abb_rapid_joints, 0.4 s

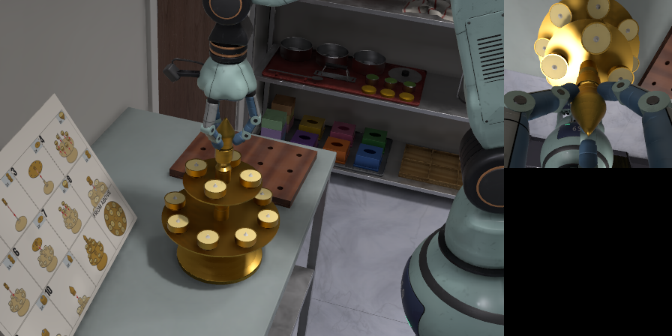R joints 9 6 102 1 64 112, 424 -62 268, 0 0 -100, -52 -86 0, 22, tips 0 -19 146, 17 9 146, -17 10 145. Torso joints 279. Base. Camera 394 942 901, -2 -82 -57, -100 -2 6
MoveAbsJ [8.6,6.4,102.4,1.4,63.9,112.0], vmax, fine, tool0;
g_MoveTo 22.4;
Set_thumb [0.0,-18.6,145.7];
Set_index [17.2,9.2,146.0];
Set_middle [-16.8,10.0,145.2];
Set_torso [279.0];
Set_base [0.0,0.0,0.0];

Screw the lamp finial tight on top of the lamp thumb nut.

MoveAbsJ [8.4,6.6,102.0,1.2,64.3,160.9], vmax, fine, tool0;
g_MoveTo 7.7;
Set_thumb [0.0,-8.4,141.0];
Set_index [3.8,2.1,139.8];
Set_middle [-5.8,1.9,139.1];
Set_base [-0.1,0.0,0.0];
